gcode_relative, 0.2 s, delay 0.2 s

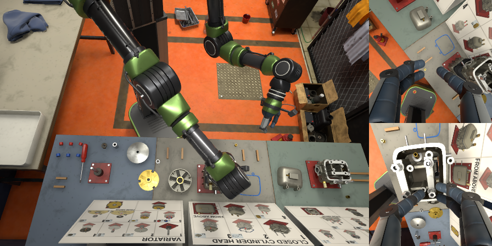R 680 -28 251, 0 1 -100, 86 -52 0, 20, tips 0 -19 145, 12 18 147, -12 18 147. L 626 230 313, 37 1 -93, 32 -94 12, 21, tips 0 20 146, 12 -18 146, -12 -18 146. Base. Camera 740 -253 1080, -34 23 -91, 48 88 4

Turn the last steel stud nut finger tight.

T1 G91 G1 X0.0 Y0.0 Z0.0 A0.0 B0.0 C0.0 S10.4
T1 M100 (thumb) 0.0 2.0 0.0
T1 M100 (index) 0.0 -3.9 0.0
T1 M100 (middle) 0.0 -3.8 0.0
